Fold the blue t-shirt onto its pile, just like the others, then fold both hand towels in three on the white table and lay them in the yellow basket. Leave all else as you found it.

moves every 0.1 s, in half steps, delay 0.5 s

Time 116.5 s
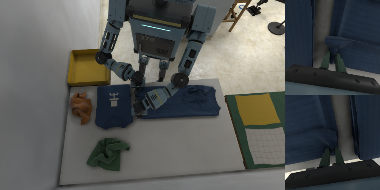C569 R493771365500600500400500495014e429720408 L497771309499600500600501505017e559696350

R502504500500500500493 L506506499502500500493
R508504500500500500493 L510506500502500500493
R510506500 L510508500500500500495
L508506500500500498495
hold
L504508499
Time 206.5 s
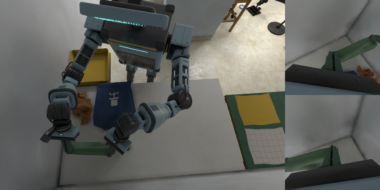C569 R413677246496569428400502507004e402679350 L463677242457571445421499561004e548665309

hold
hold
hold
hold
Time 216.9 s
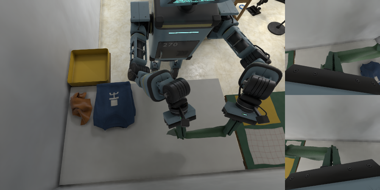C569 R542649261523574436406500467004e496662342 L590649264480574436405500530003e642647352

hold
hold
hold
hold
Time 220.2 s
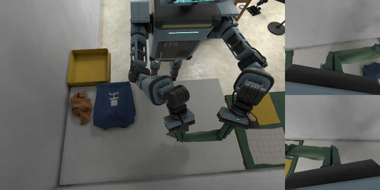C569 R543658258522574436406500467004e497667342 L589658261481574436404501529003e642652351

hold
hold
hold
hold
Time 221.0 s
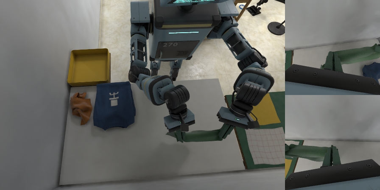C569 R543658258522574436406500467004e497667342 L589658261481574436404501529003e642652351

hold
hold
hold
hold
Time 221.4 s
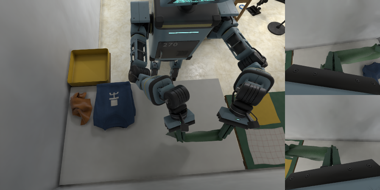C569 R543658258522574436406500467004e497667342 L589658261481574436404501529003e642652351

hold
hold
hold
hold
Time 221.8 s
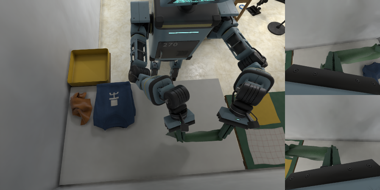C569 R543658258522574436406500467004e497667342 L589658261481574436404501529003e642652351

hold
hold
hold
R498508514502498500500 L499506512
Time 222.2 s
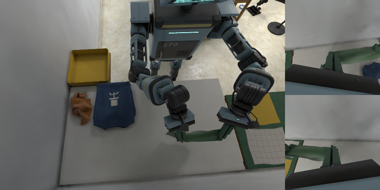C569 R543658258522574436406500467004e497667342 L589658261481574436404501529003e642652351

R499516528 L499516528502500498500
R497528544506498503500 L497526544506500499500
R498532556508498503500 L498530554508500499500
R497536560508498503500 L497536558508500499500
R497540558508498503500 L497538558508500499500
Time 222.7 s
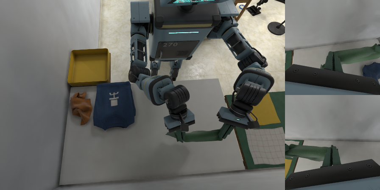C569 R543658259522574436406500467004e497667342 L589658261481574436404501529003e642652351

R496542558510500503500 L497540558508500499500
R496542558510500503500 L498542556508500497500
R498542556510498503500e469526511 L498544556508500497500
R498544554510498503500e453512509 L498544556510500497500
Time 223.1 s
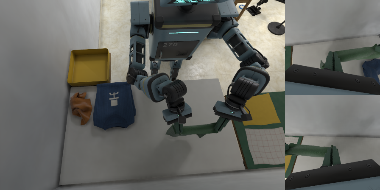C569 R543665270522577440406500466004e492677344 L589665273482577439404500529003e649657353

R496546554510500503500e449506510 L498546554510500497500
R496548554510500503500e451504511 L498546554510500497500
R498546554510498503500e451498511 L498546554510500497500
R498548554510498503500e453494509 L498546554510500497500
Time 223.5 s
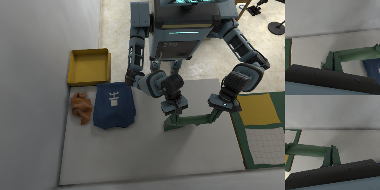C569 R542673281520580444406500466004e490684345 L588673283483580443404500529003e654661355

R496546554510500503500e455492509 L498546554508500497500
R496546554510500503500e457488509 L496548554508500497500
R496544554512500503500e461482508 L498546554511500495500
R498546554514498504500e465480506 L498544554513500495500
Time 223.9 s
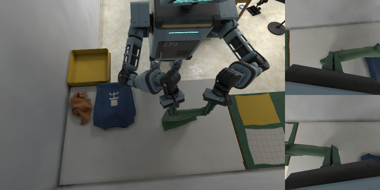C569 R542684294518585450406500466004e477686348 L587684297484585450404500529003e659667357

R496546556513498506500e473486507 L498546554515500496500
R496546556513500506500e477488505 L498546554515498496500
R498544556515500506500e483490506 L498546556515500496500
R496546556515500506500e489504507 L498546556515500496500
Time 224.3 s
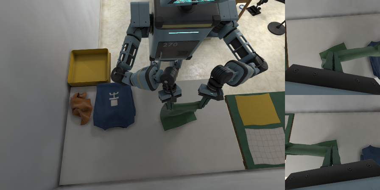C569 R541693304516588455406500466004e470685350 L587693307486588454404500530003e661671359

R498544556514498504500e493516507 L498544556515500496500
R498548556513498506500e491512505 L498548556515500496500
R496546554513500506500e492500503 L498544554515500496500
R496542554513500506500e493504505 L498542554515500496500
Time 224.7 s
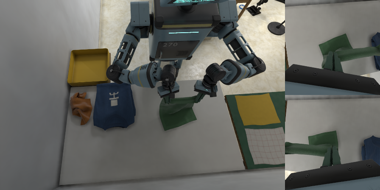C569 R540704318513593465406500466004e463681352 L586704320489593465404500529003e662677361

R496546556515500506500e499518508 L498546556515500496500
R498544556515500506500 L498544556513500495500
R498542556515500506500 L498544556515500494500e498506502
R497544558515498506500e500514504 L497544558517500494500e498500498
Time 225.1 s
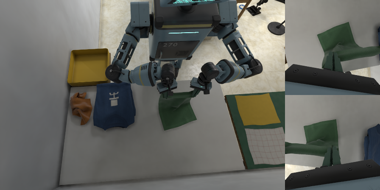C569 R540714330509596474406500466004e461683353 L585714332492596474404500529003e662681362

R496544558515498506500e498502500 L498542556517500494500
R495544558517500506500e500508502 L497544558517500494500
R496542558517500506500 L497542558517500496500
R497542558517500506500 L497542558517500496500
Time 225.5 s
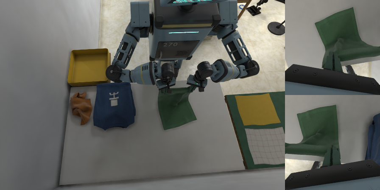C569 R539724342505599485406500466004e461687355 L585724344495599484404500529003e662686363

R497542558517500506500 L499542558517500494500
R496542558515500506500 L499542558517500494500
R495542558515498506500 L497540558517500494500
R496540556515498506500 L498540556517500494500
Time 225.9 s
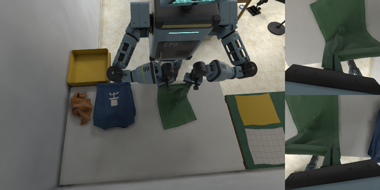C569 R538732353502600495406500466004e461689355 L584732355499600495404500529003e661688363

R497532546513500506500 L497532546515500496500
R498522532509500505500 L498524532510500497500
R498512516 L500512516
R499504506 L501504506
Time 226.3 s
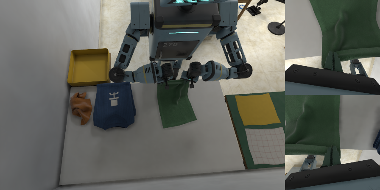C569 R538741365498600507406500466004e462695357 L584741368502600507404500529003e659695366

hold
hold
hold
R501500488496498498500 L503500490496498502500
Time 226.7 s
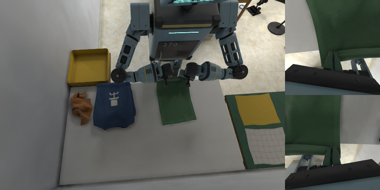C569 R537748374494599516406500466004e464701360 L583748376505599516404500529003e657700368

R505500476489496495500 L504500482488496503500
R508502465481496492500 L505502472479496506500
R509504459477494491500 L508504467475494505500
R509504453475494491500 L508504463473494507500
R509504453473492489500 L508506463473494507500
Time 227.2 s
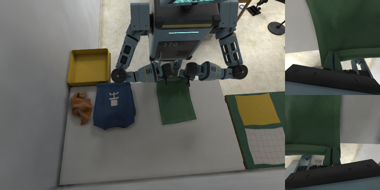C569 R537748374494599516406500466004e464701360 L583748377505599516404500529003e657701368

R509506453473492489500 L508508463473494507500
R509508453473494489500e486492502 L506508462471492507500
R509510453473494487500 L506510464471492507500
R509514453473492487500 L506514466471492507500
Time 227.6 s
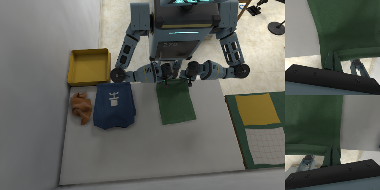C569 R539748368499600504407501463004e463700360 L584748371501600503403501526003e660700369

R509522455473492487500 L506522466471494505500
R507526457473492487500 L506526466471494505490e510508515
R507528458475494487500 L508528467473492505500
R506528460477494487500 L506526468475494503500
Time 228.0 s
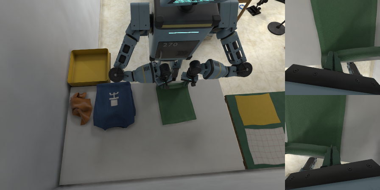C569 R541750357507598484409500458004e460699360 L586750363497598483402500521003e665700372

R506524468483494490500 L505524476482494502500e502506504
R505518476489496493500 L500520484486496502500e496486483
R504518482491496495500 L493516487490498503500e480446445
R502518484491498495500 L497518490490498503500e459406415
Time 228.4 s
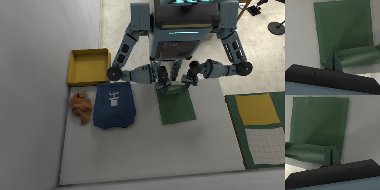C569 R543755346519591464412500453004e455700365 L587755355494591460401500516003e668702377

R502518482491498495500 L499520490492496501500e431382402
R504516484492498495500 L510518487492496499500e415386414
R503510492 L515510490496496498500e443428451
L511504495e482474484
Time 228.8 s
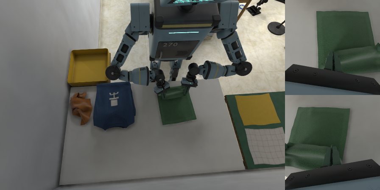C569 R544759340526586455413500450004e454702367 L588759351493586449401500513003e668702376

hold
R500500500
hold
hold
